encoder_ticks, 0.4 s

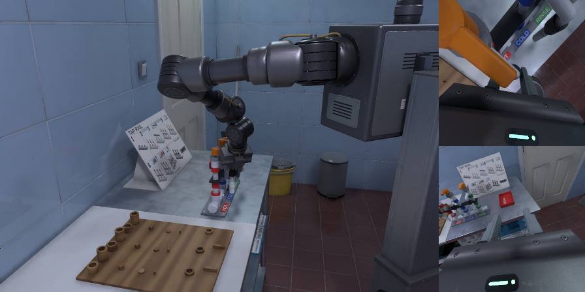R joints 81 54 -124 105 20 -7 -104, 605 -215 293, 66 67 -35, 71 -70 0, 48. L joints 82 50 -122 122 -45 -42 -36, 443 309 155, 37 -3 -93, -9 -100 0, 34. Torso joints 930. Camera -646 788 682, 88 -35 -33, -37 -93 -1
2965,2662,642,3245,2276,1966,865,48,2979,2620,655,3436,1539,1566,1634,34,930

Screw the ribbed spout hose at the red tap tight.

2965,2662,642,3245,2276,1967,865,48,2981,2620,656,3434,1537,1573,1634,0,930
